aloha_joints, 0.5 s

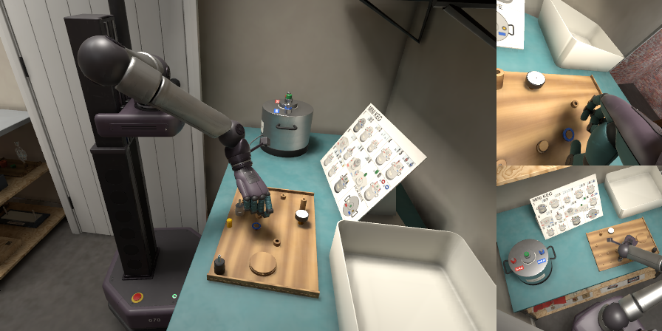R joints 93 73 58 116 45 -55 -73, 386 -344 845, 2 -2 -100, 49 -87 2, 21, tips 17 22 106, 17 72 108, 6 44 74, -10 40 66, -22 40 59. Torso joints 736. Base. Camera 290 -996 1394, 9 85 -51, 100 -8 4
[1.619, 1.268, 1.007, 2.032, 0.790, -0.966, -1.270, 0.22, 0.017, 0.022, 0.106, 0.017, 0.072, 0.108, 0.006, 0.044, 0.074, -0.010, 0.040, 0.066, -0.022, 0.040, 0.059, 0.736, 0.000, 0.000, 0.000]

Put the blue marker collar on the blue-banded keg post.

[1.596, 1.346, 0.959, 1.977, 0.728, -1.009, -1.212, 0.22, 0.017, 0.021, 0.106, 0.017, 0.073, 0.107, 0.006, 0.044, 0.073, -0.010, 0.040, 0.065, -0.022, 0.039, 0.059, 0.737, 0.000, 0.000, 0.000]
